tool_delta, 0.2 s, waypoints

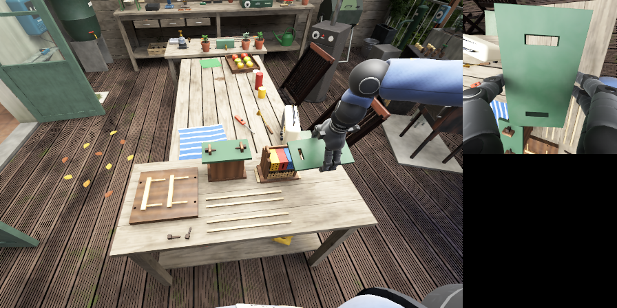R 353 587 556, 7 95 29, 12 29 -95, 124, tips 0 -75 177, 15 72 179, -15 72 178. Base. Camera 863, 0 73 68, 100 1 0

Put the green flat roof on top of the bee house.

R452528515480492499485t500523502i500482501m500481502 B500500500
